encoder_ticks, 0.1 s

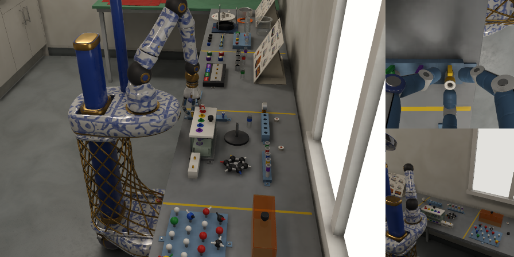R joints -42 32 1 141 -2 8 -106, 269 192 43, -1 -1 -100, -87 49 0, 26, tips 0 -21 146, 18 11 146, -18 11 146. Torso joints 583. Base. Camera 520 -1665 1173, -11 83 -55, 99 12 -1
1573,2408,2057,3649,2022,2143,841,26,0,-21,146,18,11,146,-18,11,146,583,0,0,2048

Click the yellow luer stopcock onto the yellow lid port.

1573,2408,2056,3649,2022,2143,841,18,0,-17,146,14,9,146,-14,9,146,583,0,0,2048
